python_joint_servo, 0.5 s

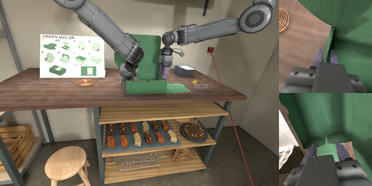R joints -3 9 -42 88 -24 -78 -23, 283 -32 90, 0 0 -100, 100 -1 0, 62. L joints -5 30 -66 86 41 -50 39, 293 202 44, 49 19 -85, 10 -98 -17, 25. Torso joints 712. Base. Camera -468 256 336, 89 -17 -43, -16 -98 6
right.servo_j([-0.056, 0.161, -0.728, 1.535, -0.422, -1.366, -0.408])
right.gripper.move(0.062)
left.servo_j([-0.087, 0.517, -1.160, 1.506, 0.713, -0.877, 0.686])
left.gripper.move(0.025)
torso.move(0.712)
base.move(0.000, 0.000, 0.000)

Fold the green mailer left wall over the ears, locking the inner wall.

right.servo_j([-0.055, 0.169, -0.743, 1.526, -0.413, -1.354, -0.404])
right.gripper.move(0.063)
left.servo_j([-0.084, 0.491, -1.160, 1.447, 0.709, -0.857, 0.698])
left.gripper.move(0.023)
